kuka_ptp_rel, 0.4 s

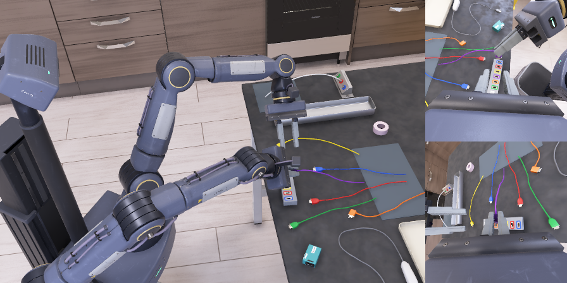R joints -50 65 13 52 -17 35 37, 455 403 126, 27 69 -67, 49 -70 -52, 8. L joints 54 15 8 74 25 88 -102, 412 471 155, 38 -56 -74, -80 -60 4, 29. Torso joints 374. Camera 790 -529 1204, -39 61 -69, 88 48 -7

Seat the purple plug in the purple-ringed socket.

R: PTP_REL {A1 -11.00, A2 2.36, A3 -11.18, A4 -1.98, A5 -7.14, A6 5.41, A7 8.07}
R: GRIP(0.0)
L: PTP_REL {A1 3.27, A2 2.88, A3 -2.05, A4 -2.15, A5 -3.82, A6 1.02, A7 -8.00}
L: GRIP(55.9)
